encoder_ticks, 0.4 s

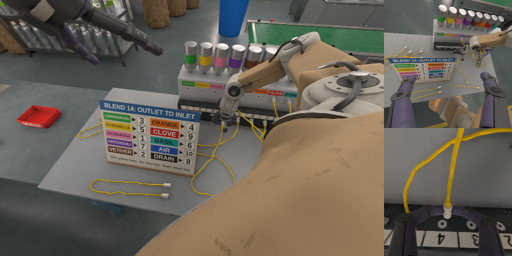R joints 67 67 -113 91 -42 -27 75, 324 -541 56, 18 -25 -95, 82 58 0, 9, tips 0 -14 129, 0 12 130. L joints 138 -10 -105 70 -36 42 -120, 365 -167 554, 11 -57 -82, -83 -51 25, 126, tips 0 75 146, 0 -74 147. Torso joints 660. Base. Head -45 52. Camera 68 -58 702, 43 -43 -79, -71 -71 0
2816,2812,766,3081,1574,1744,2902,9,0,-14,129,0,12,130,3622,1931,855,2849,1644,2523,685,126,0,75,146,0,-74,147,660,0,0,2048,1536,2641

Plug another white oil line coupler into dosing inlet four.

2804,2821,766,3033,1608,1780,2857,0,0,-6,125,0,-1,122,3622,1932,854,2849,1644,2524,684,126,0,75,146,0,-74,147,660,0,0,2048,1536,2641
